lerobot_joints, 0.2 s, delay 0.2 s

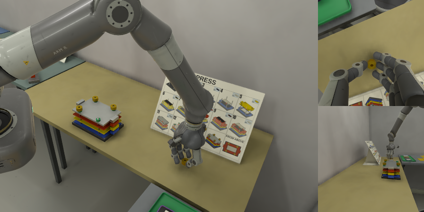R joints 7 56 1 89 -10 41 -118, 656 -64 50, 0 2 -100, -18 98 2, 22, tips 0 -21 176, 30 14 177, 0 24 178, -30 15 177. Torso joints 856. Base. Camera 231 -630 794, 37 72 -58, 91 -41 7
{"j1.pos": 7.4, "j2.pos": 55.8, "j3.pos": 1.1, "j4.pos": 89.4, "j5.pos": -10.0, "j6.pos": 40.5, "j7.pos": -117.8, "grip.pos": 15, "thumb_x.pos": 0.0, "thumb_y.pos": -21.5, "thumb_z.pos": 175.8, "index_x.pos": 30.3, "index_y.pos": 14.2, "index_z.pos": 176.8, "middle_x.pos": 0.0, "middle_y.pos": 24.2, "middle_z.pos": 178.5, "ring_x.pos": -30.3, "ring_y.pos": 15.1, "ring_z.pos": 177.1, "t1.pos": 856.4, "forward.pos": 0.0, "left.pos": 0.0, "turn_left.pos": 0.0}

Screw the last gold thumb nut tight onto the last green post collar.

{"j1.pos": 7.0, "j2.pos": 49.8, "j3.pos": 3.5, "j4.pos": 96.0, "j5.pos": -13.0, "j6.pos": 40.0, "j7.pos": -122.8, "grip.pos": 5, "thumb_x.pos": 0.0, "thumb_y.pos": -16.9, "thumb_z.pos": 174.3, "index_x.pos": 30.3, "index_y.pos": 13.2, "index_z.pos": 176.8, "middle_x.pos": 0.0, "middle_y.pos": 15.8, "middle_z.pos": 175.9, "ring_x.pos": -30.3, "ring_y.pos": 14.1, "ring_z.pos": 177.1, "t1.pos": 856.4, "forward.pos": 0.0, "left.pos": 0.0, "turn_left.pos": 0.0}
